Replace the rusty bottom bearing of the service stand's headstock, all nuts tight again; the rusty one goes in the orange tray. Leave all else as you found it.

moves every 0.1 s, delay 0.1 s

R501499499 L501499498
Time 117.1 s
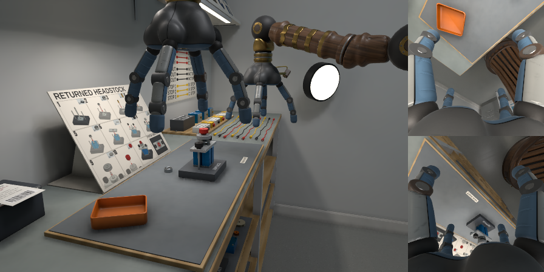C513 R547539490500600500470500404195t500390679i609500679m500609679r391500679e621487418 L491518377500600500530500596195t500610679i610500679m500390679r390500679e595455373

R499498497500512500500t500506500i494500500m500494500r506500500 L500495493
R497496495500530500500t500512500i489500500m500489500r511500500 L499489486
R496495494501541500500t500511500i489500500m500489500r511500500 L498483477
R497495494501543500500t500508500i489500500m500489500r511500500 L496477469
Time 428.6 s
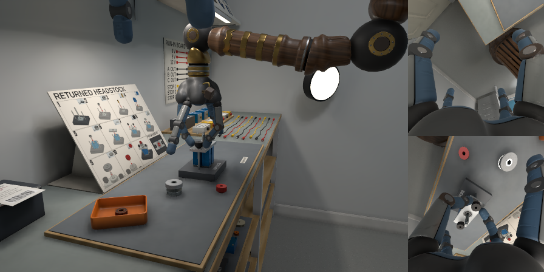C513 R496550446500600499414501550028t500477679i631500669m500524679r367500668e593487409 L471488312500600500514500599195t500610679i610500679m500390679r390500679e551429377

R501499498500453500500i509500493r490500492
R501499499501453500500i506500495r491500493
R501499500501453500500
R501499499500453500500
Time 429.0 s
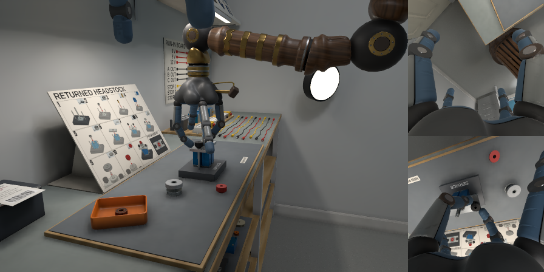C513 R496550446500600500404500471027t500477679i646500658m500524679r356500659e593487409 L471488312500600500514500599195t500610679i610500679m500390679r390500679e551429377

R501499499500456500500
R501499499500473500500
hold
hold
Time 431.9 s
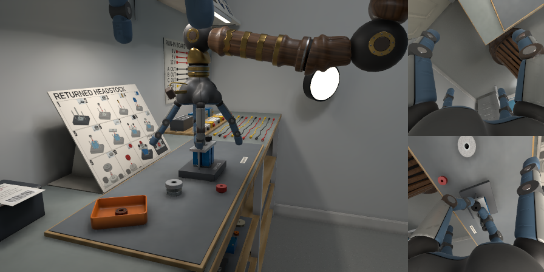C513 R496550446500600499489501599019t500481679i628500672m502520678r384500677e593487409 L471488312500600500514500599195t500610679i610500679m500390679r390500679e551429377

R501499498500499500500t500500499i499500501m501500500r499500500
R501499498500495500500t500499500m500501500
R501499499500489500500t500498500m500502499
R501499499500475500500t500498500m500502499
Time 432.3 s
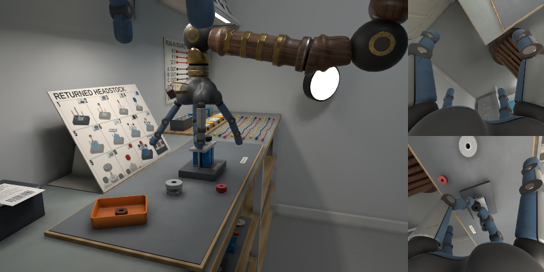C513 R496550446500600499486501599022t500480679i628500672m502521679r384500677e593487409 L471488312500600500514500599195t500610679i610500679m500390679r390500679e551429377

R501499499500461500500t500498500
R500499499500454500500t500498500i506500496m499501500r490500495
R500499499500452500500i511500492r483500491
R501499498500453500500i513500490r483500490
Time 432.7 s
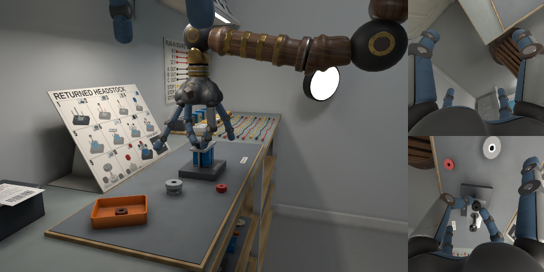C513 R496550446500600499437501578026t500477679i629500671m502523678r382500676e593487409 L471488312500600500514500599195t500610679i610500679m500390679r390500679e551429377

R501499498500453500500i510500492m499500501r485500490
R501499499500453500500i509500493r488500490
R501499499500453500500i508500493m499500500r490500492
R501499499500453501500
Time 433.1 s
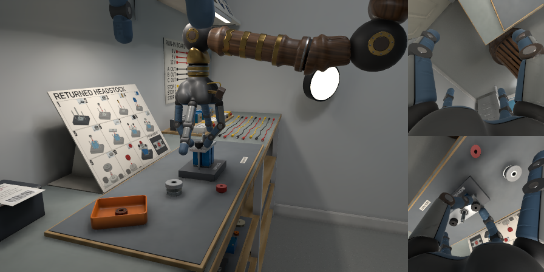C513 R496550446501600499401501516027t500477679i641500663m500524679r361500663e593487409 L471488312500600500514500599195t500610679i610500679m500390679r390500679e551429377

R501499499501453501500r496500497
R501499499501453500500
R501498499500457500500
R501498499500474500500
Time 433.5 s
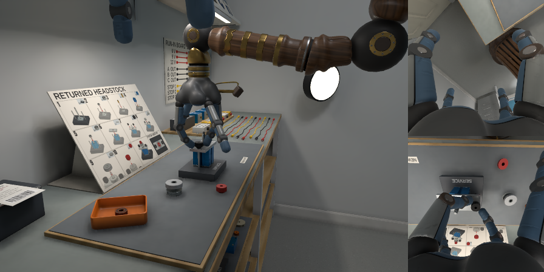C513 R496550446500600500416500446027t500477679i646500658m500523679r355500658e593487409 L471488312500600500514500599195t500610679i610500679m500390679r390500679e551429377

R501499498501491500500
hold
hold
R500499499500501500500t500503500m500498500
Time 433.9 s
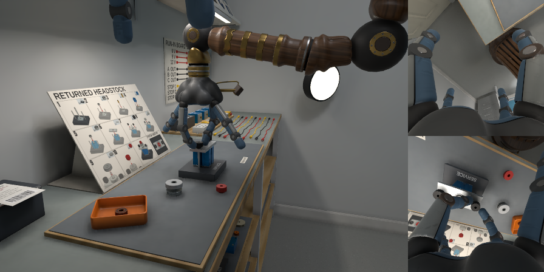C513 R496550446500600500432500427027t500477679i646500658m500523679r355500659e593487409 L471488312500600500514500599195t500610679i610500679m500390679r390500679e551429377

Rt500505500m500496500
R501499500500501500500t500505500m500496500
R501499499500502500500t500500499m500495500
R501499499500505500500t500501499m500499499
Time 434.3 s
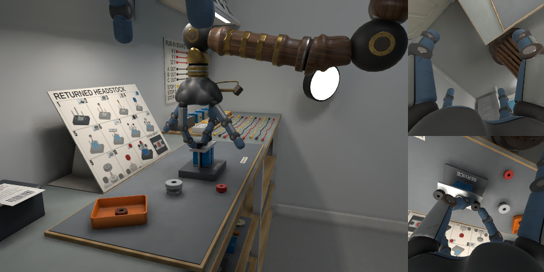C513 R496549446500600500431500428021t500480679i646500658m500521679r355500659e593487409 L471488312500600500514500599195t500610679i610500679m500390679r390500679e551429377

R501499499500510500500t500505497i498500502m500494496r501500500
R501499499500525500500t500510496i493500505m500489494r504500503
R501499499500540500500t500511495i493500506m500486492r507500506
R501499499500546500500i492500506m499486493r507500505
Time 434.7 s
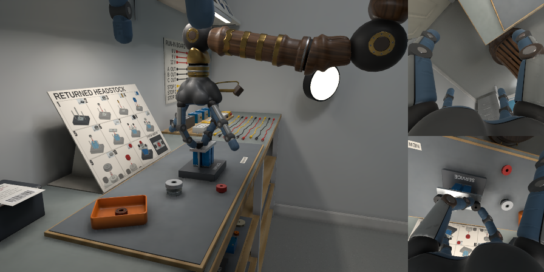C513 R496550446501600500422500438019t500481678i645500659m500519678r358500661e593487409 L471488312500600500514500599195t500610679i610500679m500390679r390500679e551429377

R501499499500547500500i492500506r505500504
R501499498500547500500i492500506m498486493r505500503
R501499499500547500500i492500505r506500504
R501499499500547501500i492500505r505500503
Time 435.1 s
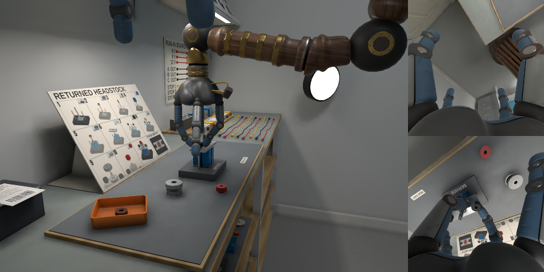C513 R496550446501600500401501513017t500482678i633500668m501519678r368500669e593487409 L471488312500600500514500599195t500610679i610500679m500390679r390500679e551429377

R501499499500547501500i492500505r506500504
R501499499500547500500i492500505
R501499499500547500500
R501499499500546500500
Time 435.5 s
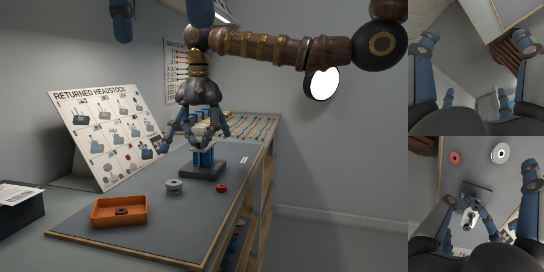C513 R496550446500600499435501576017t500482678i623500674m501519678r374500673e593487409 L471488312500600500514500599195t500610679i610500679m500390679r390500679e551429377

R501499499500543500500i499500500m497486492r499500499
R501499499500527500500
Rr500500499
Ri498500501r503500501
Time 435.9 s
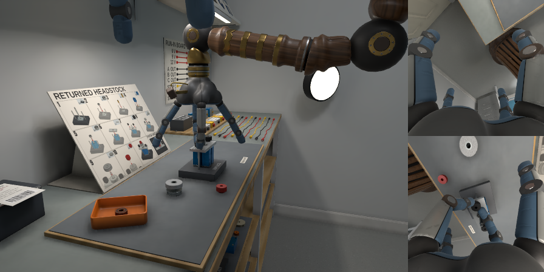C513 R496550446500600499486501599017t500482678i620500676m501519678r375500674e593487409 L471488312500600500514500599195t500610679i610500679m500390679r390500679e551429377

Ri497500501r505500502
Rt501507497i498500501m498490495
Rt500502499i501500500m499496498r499500500
Rt500499500i502500499m500501500r497500499
R501499499500496500500m500501500
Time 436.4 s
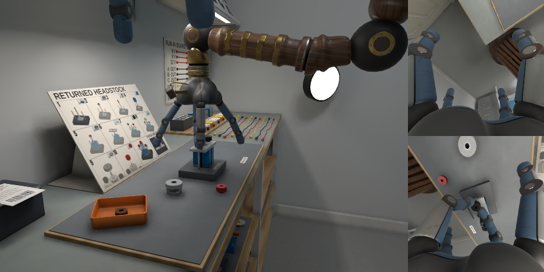C513 R496550446500600499488501599019t500481679i619500676m501519678r378500674e593487409 L471488312500600500514500599195t500610679i610500679m500390679r390500679e551429377

R501499499500489500500t500498500m500502500r499500499
R501499499500475500500t500498500m500502500
R501499498500460500500t500498499i501500500
R500499498500454501500
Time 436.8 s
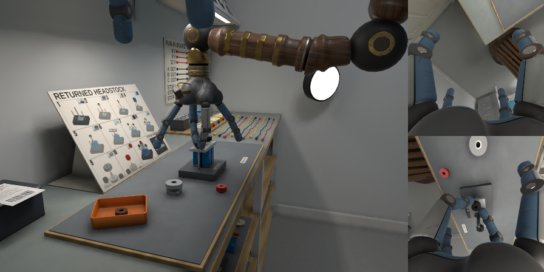C513 R496550446500600499461501592024t500479679i619500676m501522679r376500673e593487409 L471488312500600500514500599195t500610679i610500679m500390679r390500679e551429377

R500499499500453501500
R501499499501453500500t500499501i510500494m499501500r491500495
R501499499501453500500i515500491r486500491
R501499499500453500500i515500490r484500489
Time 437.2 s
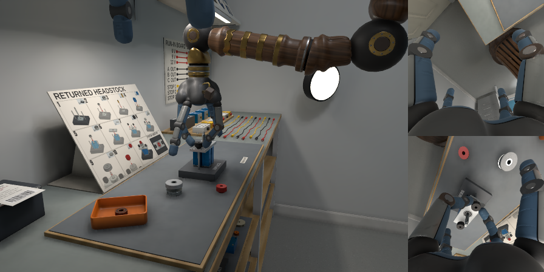C513 R496550446500600500409500542026t500477679i626500673m501523679r371500670e593487409 L471488312500600500514500599195t500610679i610500679m500390679r390500679e551429377

R501499499500453500500t500499500i513500490r488500490
R501499499500453500500i511500491m500501500r492500493
R501499499501453500500i508500493r495500496
R501499499501453500500i505500496
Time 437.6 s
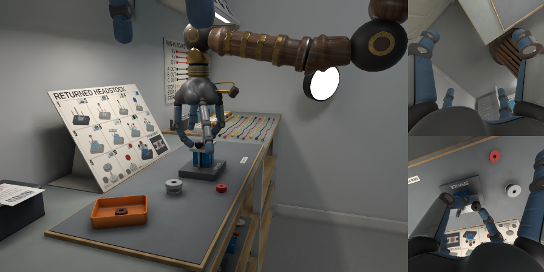C513 R496550446500600499404500471028t500476679i642500661m500523679r356500659e593487409 L471488312500600500514500599195t500610679i610500679m500390679r390500679e551429377

R501499498500456500500r499500499
R500499498500473500500
hold
hold
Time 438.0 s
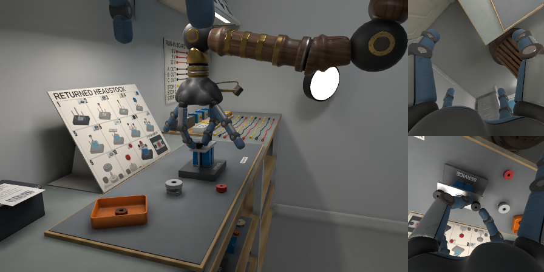C513 R496550446500600500432500427028t500476679i646500658m500524679r355500658e593487409 L471488312500600500514500599195t500610679i610500679m500390679r390500679e551429377

hold
Rt500505500m500496500
hold
R501499499500501500500t500505500m500495500
R501499499500502500500t500500499m500495500
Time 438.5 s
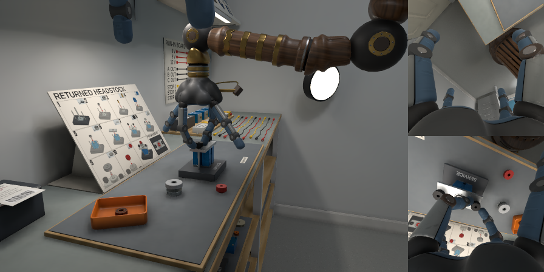C513 R495550446500600500431500428022t500480679i646500658m500521679r354500657e593487409 L471488312500600500514500599195t500610679i610500679m500390679r390500679e551429377

R501499499500505500500t500499499m500495500
R501499499500510500500t500504498m500496498r501500501
R501499499500525500500t500509497i496500503m500492495r505500504
R501499499500540500500t500512495i493500506m499487491r508500506
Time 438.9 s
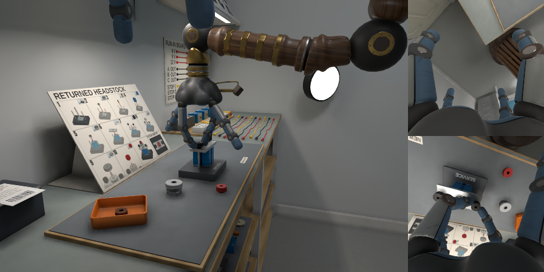C513 R495550446500600500425500434019t500480679i646500658m501519680r354500658e593487409 L471488312500600500514500599195t500610679i610500679m500390679r390500679e551429377

R501499499500546500500i492500506m499486492r508500506
R501499499500547500500t500511495i492500506r508500506
R501499499500547500500t500510495i492500506m499485492r508500505
R501499499500547500500i492500505r508500505
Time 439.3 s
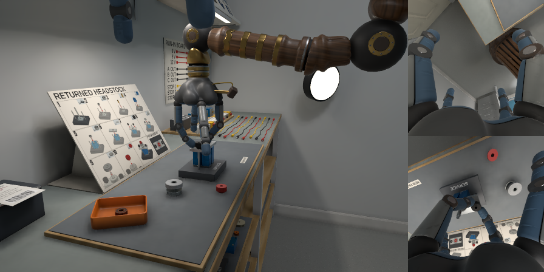C513 R496550446501600500401500485017t500482679i638500664m501519678r362500664e593487409 L471488312500600500514500599195t500610679i610500679m500390679r390500679e551429377

R501499499500547500500i492500505r508500505
R501499499500547500500i492500505r506500504
R501499499500546500500i492500505r506500504
R501499499501546500500i491500505m498485492r506500504
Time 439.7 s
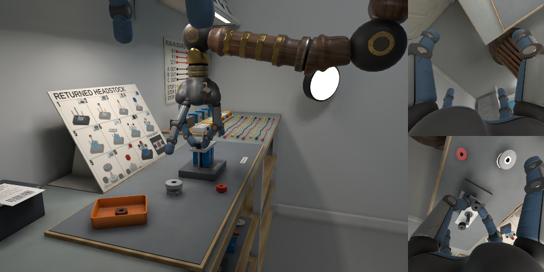C513 R496550446501600499422501563017t500482679i627500671m501519679r373500671e593487409 L471488312500600500514500599195t500610679i610500679m500390679r390500679e551429377

R501499499501547500500r507500504
R501499499500544501500i495500502r508500504
R501499499500527501500
Ri497500501
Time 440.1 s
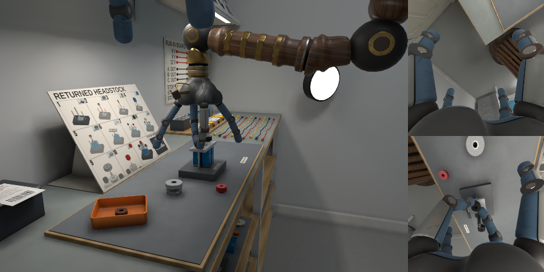C513 R496550446500600500481501598017t500482679i618500676m500519679r381500675e593487409 L471488312500600500514500599195t500610679i610500679m500390679r390500679e551429377

hold
hold
Rt500505498m499492496
R501499499500499500500t500499500i501500500m500499500
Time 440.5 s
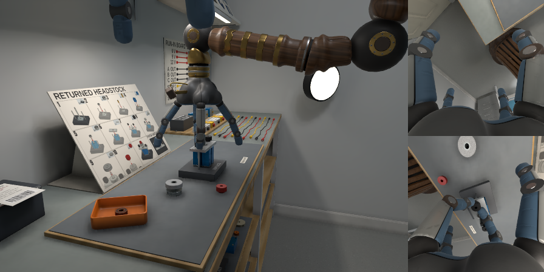C513 R496550446500600500488500599017t500482679i616500677m500519679r384500677e593487409 L471488312500600500514500599195t500610679i610500679m500390679r390500679e551429377

R501499499500496500500m500501500
R501499499500490500500t500499500m500502500
R501499499500475500500t500498499m500502499
R501499499500460500500t500497499m500503499
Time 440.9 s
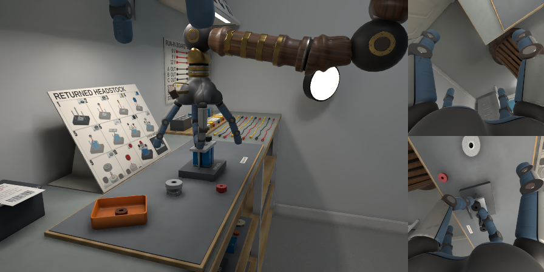C513 R496550446500600499476501597021t500480679i617500677m500521679r384500677e593487409 L471488312500600500514500599195t500610679i610500679m500390679r390500679e551429377

R501499499500454500500t500497500m500503500
R501499498501453500500i501500499m500502500r498500499
R500499498501452500500i515500492r485500492
R500499498500452500500i517500490r483500491
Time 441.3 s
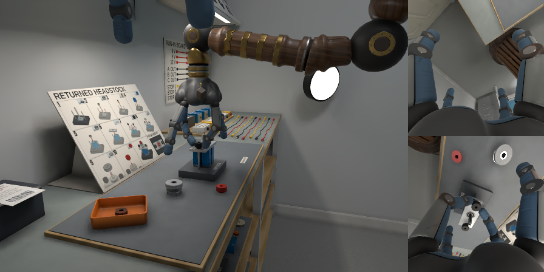C513 R496550446500600500419500558027t500477679i618500676m500523678r383500676e593487409 L471488312500600500514500599195t500610679i610500679m500390679r390500679e551429377

R501499499500453500500i516500490r483500490
R501499499500453500500i515500489r485500489
R501499499500453500500i512500491r488500491
R501499499500453500500r492500493
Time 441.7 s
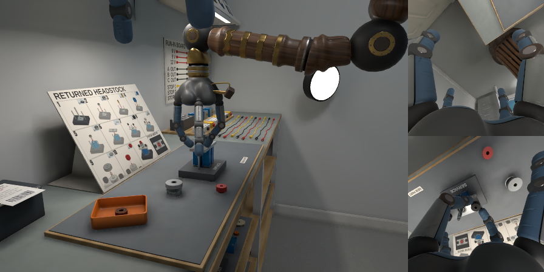C513 R496550446500600499401500488027t500477679i640500663m500524678r361500663e593487409 L471488312500600500514500599195t500610679i610500679m500390679r390500679e551429377

R501499499500454500500i504500497
R501499499501457500500r499500499
R501499499501473500500r495500496
Rr495500496
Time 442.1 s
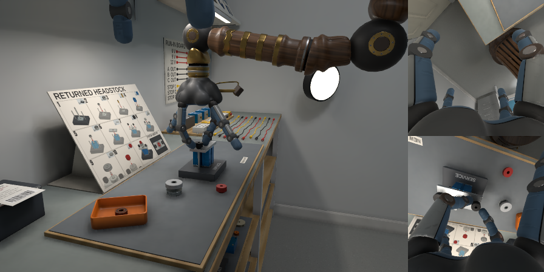C513 R496550446500600500426500433027t500477679i646500658m500524678r359500662e593487409 L471488312500600500514500599195t500610679i610500679m500390679r390500679e551429377

Ri501500499
hold
R501499498500500500500t500503500m500498501
Rt500505500m500496501
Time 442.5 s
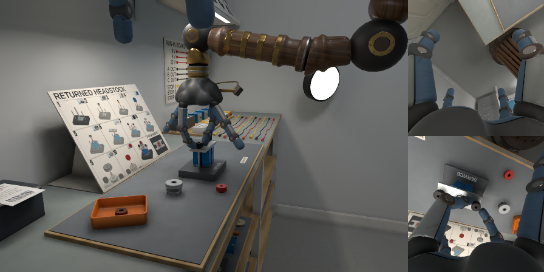C513 R496550446501600500431500428027t500477679i644500659m500524678r355500659e593487409 L471488312500600500514500599195t500610679i610500679m500390679r390500679e551429377

R501499499500501500500t500505500m500495500
Rt500501500m500494500
R500499499500502500500m500497499
R500499499500505500500t500505497i501500499m500494496r499500499
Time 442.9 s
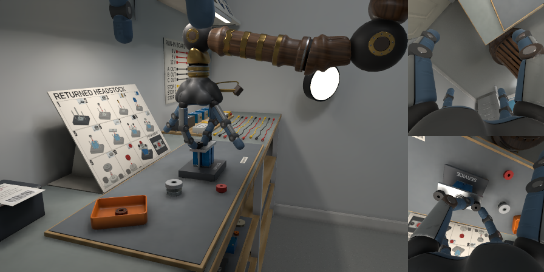C513 R496550446501600500430500428020t500480680i644500659m500520680r356500659e593487409 L471488312500600500514500599195t500610679i610500679m500390679r390500679e551429377

R501499499500510500500t500510495i497500502m499489493r503500502
R501499499500525500500t500513494i493500506m499485492r507500506
R501499499500540501500t500511494i492500506r509500507
R501499499500546501500i494500505r507500505
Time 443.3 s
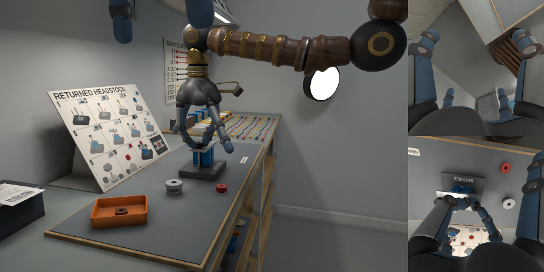C513 R496550446501600500413501451018t500482679i637500665m501519679r363500665e593487410 L471488312500600500514500599195t500610679i610500679m500390679r390500679e551429377

R501499499500547500500i495500504r506500504
R500499499500547500500i493500505m499485492r506500504
R500499499500547500500t500510495i496500502r507500504
R501498499500547500500
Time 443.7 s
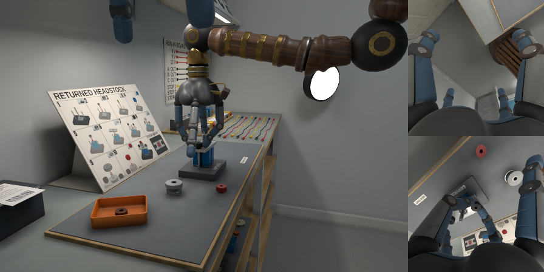C513 R496550446500600500402500522017t500482679i629500671m500518679r371500671e593487409 L471488312500600500514500599195t500610679i610500679m500390679r390500679e551429377

R501499499500547500500i501500499r505500503
R501499499500547500500r505500503
R501498499500547500500
R501499499500546500500
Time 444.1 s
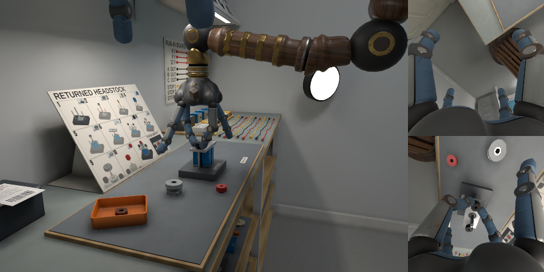C513 R496550446500600499442501581017t500482679i624500674m500519679r378500675e593487409 L471488312500600500514500599195t500610679i610500679m500390679r390500679e551429377

R501499499500543500500
R501499499500527500500
hold
hold
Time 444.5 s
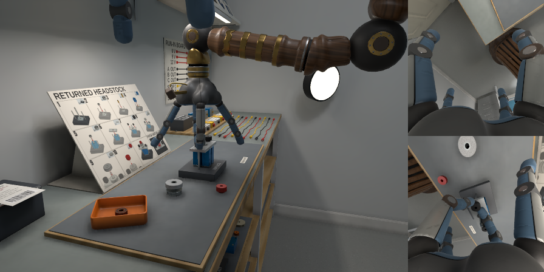C513 R495550446500600499488501599017t500482679i624500674m500519679r379500675e593487409 L471488312500600500514500599195t500610679i610500679m500390679r390500679e551429377

hold
Rt500505497i503500499m500493496
Rt500499500i501500500m500499500
R501499499500496501500m500501500
R501499499500489501500t500499500i499500501m500501500
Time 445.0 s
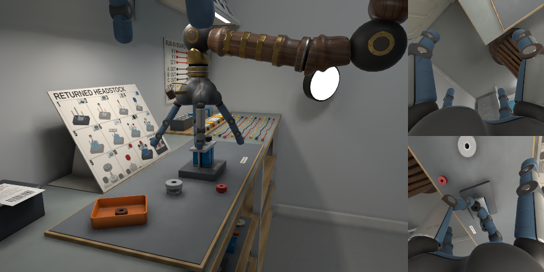C513 R495550446500600499488501599019t500481679i626500673m500519679r379500675e593487409 L471488312500600500514500599195t500610679i610500679m500390679r390500679e551429377

R501499498501474500500t500498500m500502500
R501499498501460500500t500497500i502500499m500503500r498500499
R501499499500454500500i503500498r497500498
R501499499500453500500
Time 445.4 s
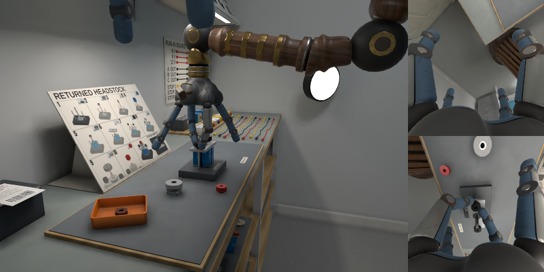C513 R496550446500600500452500588024t500478679i625500674m500522679r379500675e593487409 L471488312500600500514500599195t500610679i610500679m500390679r390500679e551429377

R501499499500453500500i509500494r489500493
R501499499500453500500i516500489r485500490
R500498498500453500500i512500491r485500489
R500499498501453500500m500501500r488500491
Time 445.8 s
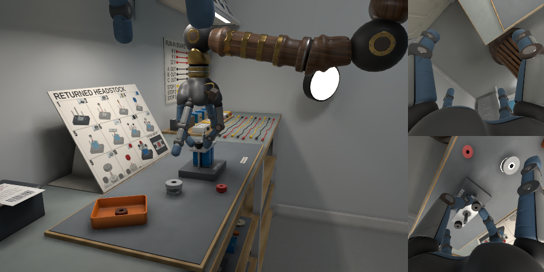C513 R496550446500600499406500533027t500477679i632500669m500523679r368500669e593487409 L471488312500600500514500599195t500610679i610500679m500390679r390500679e551429377

R501499499501453500500i505500496r491500493
R502499499500453500500
R501499499500453500500r498500498
R501499499501457500500i505500496
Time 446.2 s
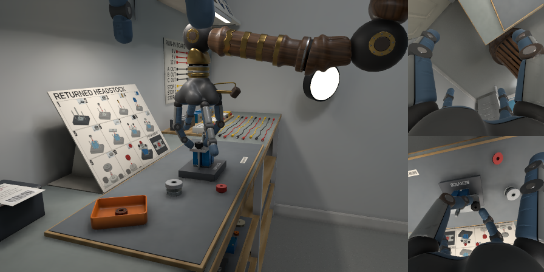C513 R496550446500600500408500462027t500477679i636500666m500524679r355500658e593487409 L471488312500600500514500599195t500610679i610500679m500390679r390500679e551429377

R501499499501474500500i505500496r499500499
R501499499500491500500i505500496r497500497
Ri505500496
Ri505500496
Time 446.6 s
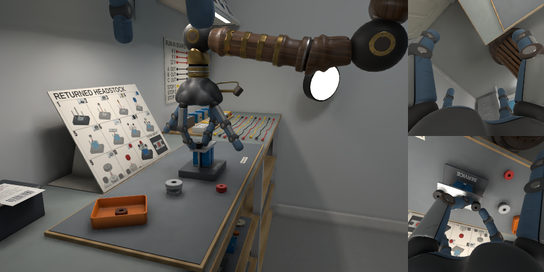C513 R496550446500600500432500427028t500477679i641500662m500524679r356500660e593487409 L471488312500600500514500599195t500610679i610500679m500390679r390500679e551429377

Rt500504500m500496500r498500498
Rt500506500m500494500
R501499498500501500500t500506500m500494500
Rt500501499m500494499
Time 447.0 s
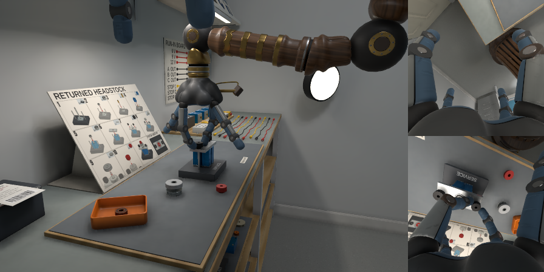C513 R496550446500600500431500427022t500480680i644500659m500521680r357500660e593487409 L471488312500600500514500599195t500610679i610500679m500390679r390500679e551429377

R501499499500502500500t500505497i501500499m500494496
R501499499500505500500t500509495i498500502m500489493r501500500
R501499499500510500500t500511494i493500505m500487492r505500504
R501499498500525500500t500507497i491500507m500491496r507500506
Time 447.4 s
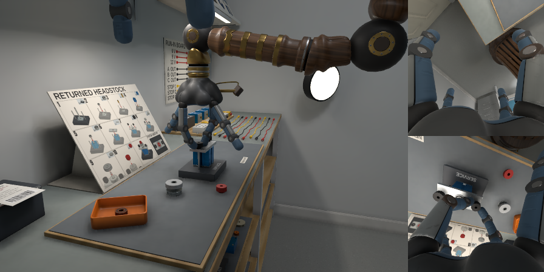C513 R496550446500600500428500430019t500481679i643500660m500519679r359500662e593487409 L471488312500600500514500599195t500610679i610500679m500390679r390500679e551429377

R501498498500540500500t500506497i493500505m500493496r504500503
R500498499500546500500t500507496i497500502m500491495r503500502
R500499499500547500500t500508496m500489495r503500502
R501499499500547500500t500509495i501500499m500487493r505500503
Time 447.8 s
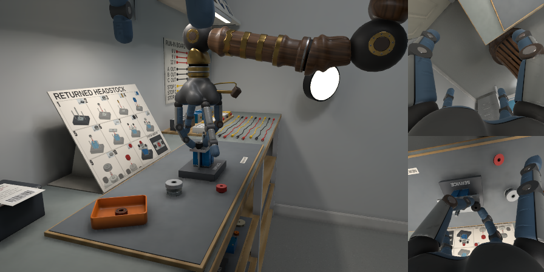C513 R496550446501600499403500476019t500481679i629500671m500519679r367500668e593487409 L471488312500600500514500599195t500610679i610500679m500390679r390500679e551429377

R501498499500547500500t500511495m500486493r505500503
R501498499500547500500t500511494m500485492r505500503
R501498499500547500500i504500498r506500503
R501498499500547500500
